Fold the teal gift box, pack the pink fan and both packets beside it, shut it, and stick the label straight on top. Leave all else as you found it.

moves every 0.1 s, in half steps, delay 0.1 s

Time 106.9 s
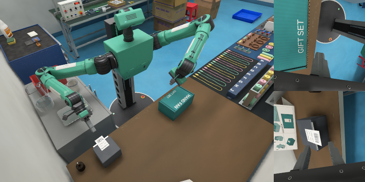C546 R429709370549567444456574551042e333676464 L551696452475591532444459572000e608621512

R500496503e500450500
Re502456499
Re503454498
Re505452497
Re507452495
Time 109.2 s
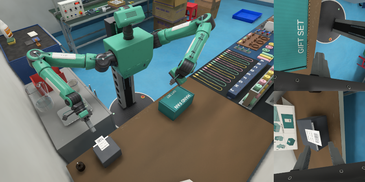C546 R429709370549567444456574551042e338640461 L551696452475591533444459572000e608619511

Re497482482 Le505480487
Re499482481 L502500503e504476485
Re499482481 Le502476486
Re499484484 Le502478486
Re499486484 Le502480486
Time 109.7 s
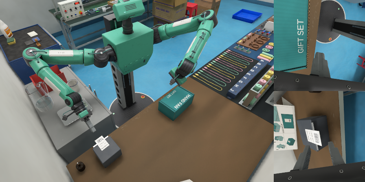C546 R429709370549567444456574551042e338634457 L551696452475591533444459572000e609613508

Re499486484 Le502482486
Re500488486 Le501482487
R501496502e501490487 Le499486488
R500496503e500492490 L500498503e500490490
Re500494493 Le500492493
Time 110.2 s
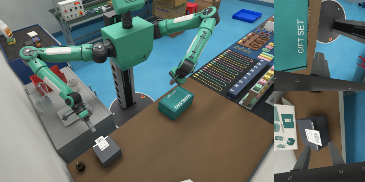C546 R429709370549567444456574551042e337631454 L551696452475591533444459572000e610607505

hold
hold
hold
hold
R510518493
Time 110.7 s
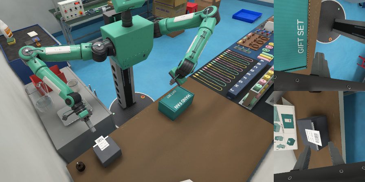C546 R429709370549567444456574551042e337630454 L551696452475591533444459572000e610606504

R519538482498502501500
R525536473
R527520469
R528504471
R528496473
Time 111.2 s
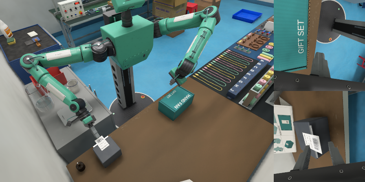C546 R434716363548567443456574551042e339637445 L551696452475591533444459572000e610606504

R519494485
R507496495
hold
R500496503500500500479
hold
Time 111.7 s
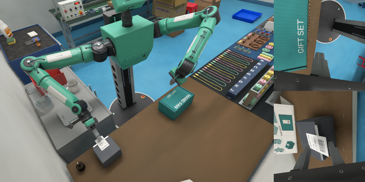C546 R438716360548567443456574551042e341639440 L551696452475591532444459572000e610606505

hold
hold
R500498503500500500479
hold
hold
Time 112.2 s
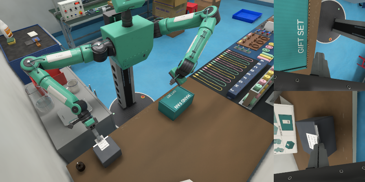C546 R438716360548567443456574551000e342639440 L551696452475591532444459572000e610606505

hold
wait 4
R499496506
R492486513
R484472523
R475462534
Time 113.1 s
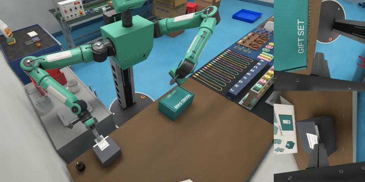C546 R437715361548567443456574551000e341638441 L551696452475591533444459572000e610606505

R470456541
R463450545
R463450548
R477466533
hold
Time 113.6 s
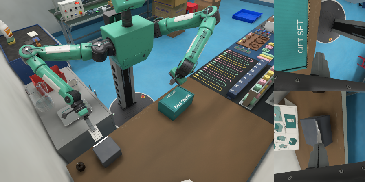C546 R428704371548567443456574551000e337628457 L551696452475591533444459572000e610606504

hold
hold
hold
hold
hold
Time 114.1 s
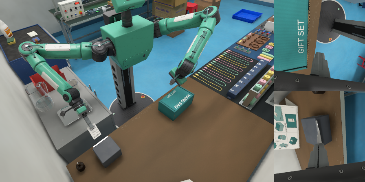C546 R427702372548567444456574551000e336626459 L551696452475591533444459572000e610606504

R501498504
hold
hold
hold
R550492512
R599488519499498498500
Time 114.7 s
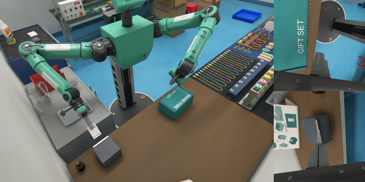C546 R427702373548567443456574551000e336626459 L551696452475591532444459572000e610606504

R621484520496498498500
R622484522
R621484523496498498500
R619484524
R619484524499498498500
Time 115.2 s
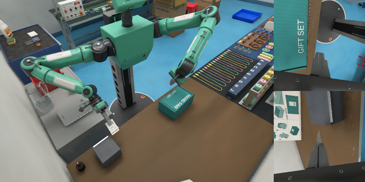C546 R457699377550565443457576549000e343641437 L551696452475591533444459572000e610606504

R621484523499498498500
R620484521496498498500e604534384
R618486523496498498500
R617486528496498498500 L501498502
R615488532498498497500 L503500498
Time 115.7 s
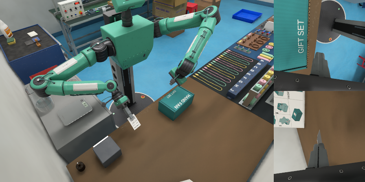C546 R488696383552563442457577547000e368651406 L551696452475591532444459572000e610606504

R610490538495498496500 L507500493500498500500
R604494547494498495500e628530443 L511500488
R599498558493498493500e634530455 L516502481500498500500
R593500564493500493500e633530464 L518504477500498500500
R589504575492500491500 L522504472498496501500
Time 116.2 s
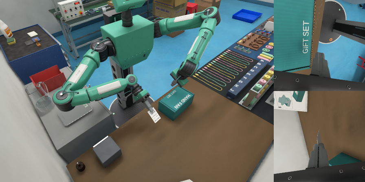C546 R517694393555559441460581543000e402659389 L554697449475591532443459571000e610607503

R583506581490498492500e643506481 L525504466497496500500
R569508579492498491500e644434483 L524504468499496498500
R554504567492500491500e640390491 L521504474500496500500e505532487
R548506562493500493500e635402506 L519504475e509540489
R557508572491500494500e648432524 L524506468500496500500
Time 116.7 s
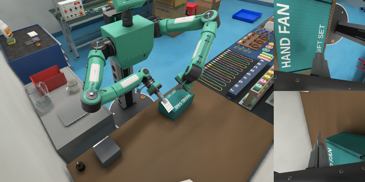C546 R537696412560549437466587536000e439651383 L560698440474591531441459570000e610612500

R565510584490500492500e661454542 L527506459499496498500
R568514587489500491500e659470557 L526510460499496498500
R560518580489500488500e639482564 L519512465497496500500
R540524557489500488500e616470568 L504520478500496500500
R518530533488500489500e595458566 L488526489500498500500
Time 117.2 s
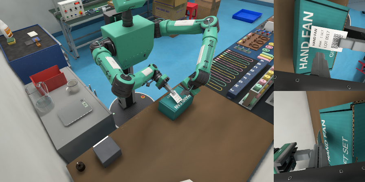C546 R554700433563538433474592528000e480639395 L567701430473591530439459568000e609618496

R505528514489500491500e569462554 L482528498
R498520504493500493500e543476538 L483526500
R496512501e520488518 L490526502
L494522502
R497498500500500500500 L496512501
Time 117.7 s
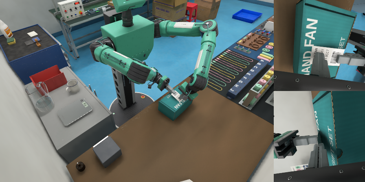C546 R556707437566527430481596520000e497632408 L564708429472591530438459567000e608622492

L497508502
L498504501
hold
hold
R498498504500500500510
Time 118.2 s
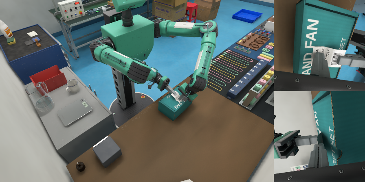C546 R557707437566528430481596520000e497631408 L564709429472591530438459567000e608623492

R498496504500500500509e505490507
Re507484510
hold
R497498502500500500509
R497498502e506490508
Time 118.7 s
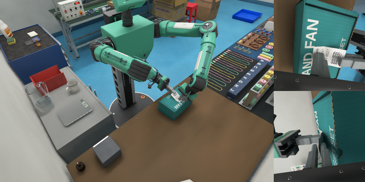C546 R556706437566528430481596520009e498629409 L564710429472591530438459567000e608623492

Re508486511
hold
R490494507e505490507
R476486522e511484516
R462480526506500505505e502466513
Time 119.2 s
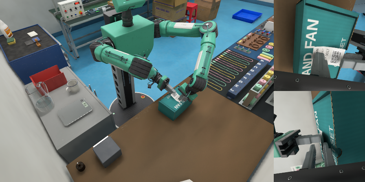C546 R556706438566528430481596520018e499627412 L564710428472591530438459567000e608623492

R452474511516500516500e473432497
R445466487528500527506e425410469 L496498505
R439462469537500535500 L489490512
R435466455540498540507 L484492516
R432472440537496543500 L485502513
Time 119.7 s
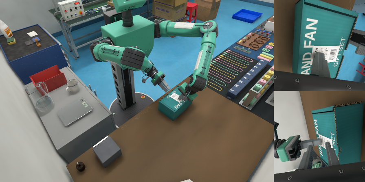C546 R543699438559551437464586536029e486609407 L563709430472591530438459567000e608622493

R431482429534492542507 L488510511
R430488420530490540500
R431492414529488538507e337492472 L495498506
R431492414529488538500e347536465 L488490514
R442494431524488532500e385552471 L485492517
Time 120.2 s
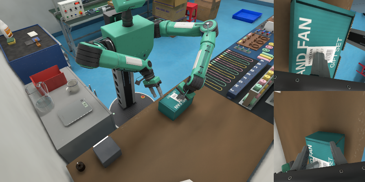C546 R525695418536585461434553554050e441596396 L561710431472591530438460567000e609622493

R468498464e446534486 L488502514
R493498493502498506500e489512495 L494510512
Re506502498
L497498509
L491490516
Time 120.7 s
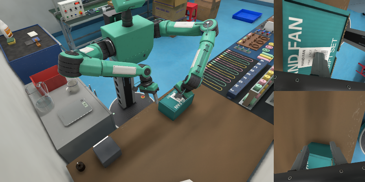C546 R518694409525593473425537555050e425603392 L558710434472591530438459567000e609621494

L487490516
L486502515
L491512511
hold
L496498508
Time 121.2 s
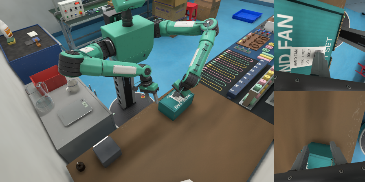C546 R518694409525593472425537555050e425603392 L555710437472591530438459567000e610621495

L490490514
L485490517e497486502
L488502514e496494498
L491512511
hold
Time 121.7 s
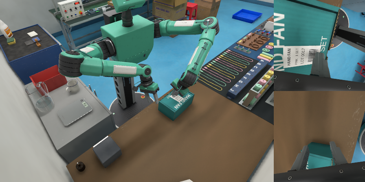C546 R518694409525593472425537555050e425603392 L553710440472591530438459567000e609619496

L498502504
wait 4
R498500501
hold
hold
hold
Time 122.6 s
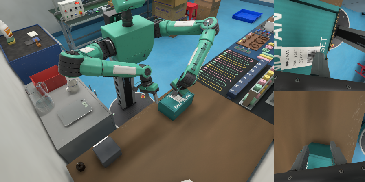C546 R518694409525593472425537555050e425603392 L553710440472591530438460567000e609619496

L514474517498500497510
L531450534493500493515
L547444557484500487500e530442579
L555458579479500480511e533438596
L558466591476500476500e530438610
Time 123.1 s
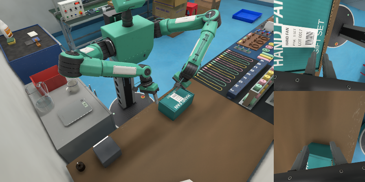C546 R518694409525593472425537555050e425603392 L560702449479595522435470570024e613612506

L558468594476500476512e536464621
L559468595476500476500e546500636
R500498500 L560470597476500476512e543516643
L560468597476500476500e537534652
L554470589477500477500e526538645
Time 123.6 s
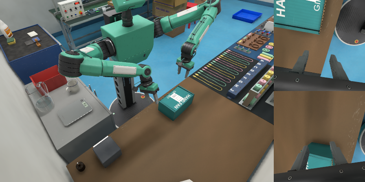C546 R518694408525593472425537555050e425603392 L575694473501600498432502573050e624605541

L534480556487500485500e512526591
L512492521
L500500500500500497500
L498500497
L498498501
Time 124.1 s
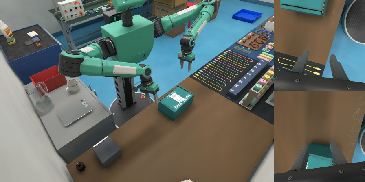C546 R518694408525593472425537555050e425603392 L581691483510599489433514573050e627610561

hold
hold
L497498502
L497496502
hold
hold
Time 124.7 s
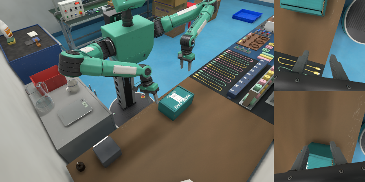C546 R518694409525593472425537555050e425603392 L581691483510599489433514573050e627610561

hold
R457488476509516492500
R415478452519532485500e357550504
R393474438522540480500e326572516
R392474436522542482500e336574531
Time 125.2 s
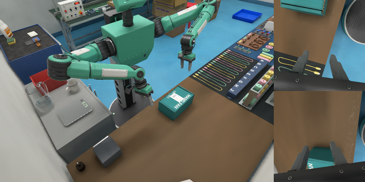C546 R507691402528593476437536568050e410608393 L581691483509599489433514573050e627610561

R398474437522542482500e349570546
R402474439522540482500e365568558
R402474439520542484500
R401474438520542484500
R401472438522540482500
